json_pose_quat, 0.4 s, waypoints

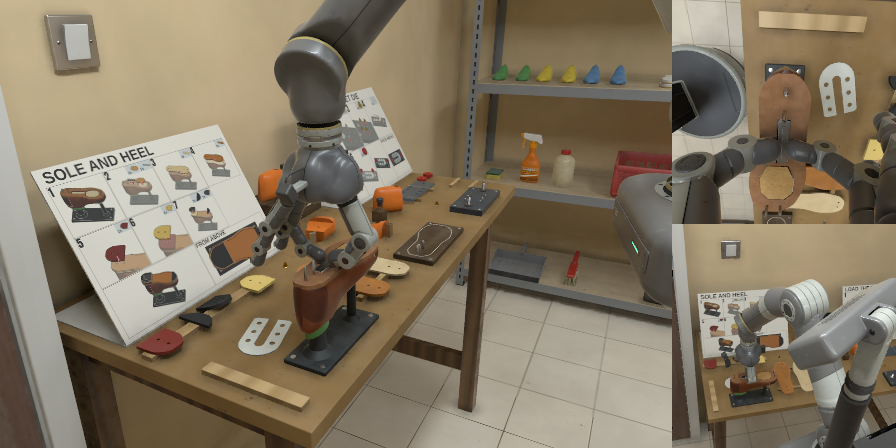R 552 60 142, -1 -5 -100, 98 -22 0, 5, tips 0 -15 158, 30 103 173, 0 13 160, -30 103 172. Base. Camera 327 727 471, 28 -89 -36, -96 -29 -2
{"arm": {"position": [0.552, 0.060, 0.142], "rotation": [0.017, 0.781, 0.624, -0.020], "gripper": 0.005, "thumb": [0.000, -0.015, 0.158], "index": [0.030, 0.103, 0.173], "middle": [0.000, 0.013, 0.160], "ring": [-0.030, 0.103, 0.172]}, "base": [0.000, 0.000, 0.000]}

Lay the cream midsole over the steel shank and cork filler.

{"arm": {"position": [0.552, 0.060, 0.157], "gripper": 0.014, "thumb": [0.000, -0.020, 0.158], "index": [0.030, 0.111, 0.168], "middle": [0.000, 0.017, 0.160], "ring": [-0.030, 0.111, 0.167]}}
